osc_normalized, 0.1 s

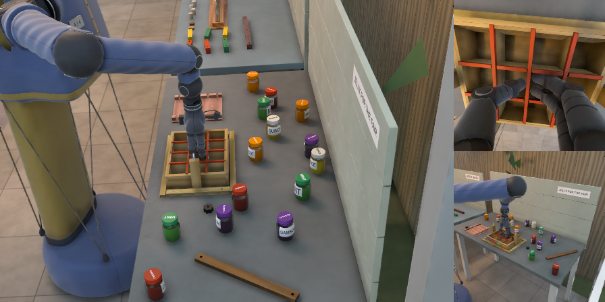R 621 -227 55, -1 5 -100, 30 -95 -5, 8, tips 0 -17 176, 15 14 177, -15 13 178. Base. Camera 1214 -1734 1185, -25 78 -58, 96 27 -6

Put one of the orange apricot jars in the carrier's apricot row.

[-0.002, 0.002, 0.020, 0.000, 0.000, 0.000, 0.89, 0.000, 0.000, 0.000, 0.000, 0.000, 0.000, 0.000, 0.000, 0.000, 0.000, 0.000, 0.000]
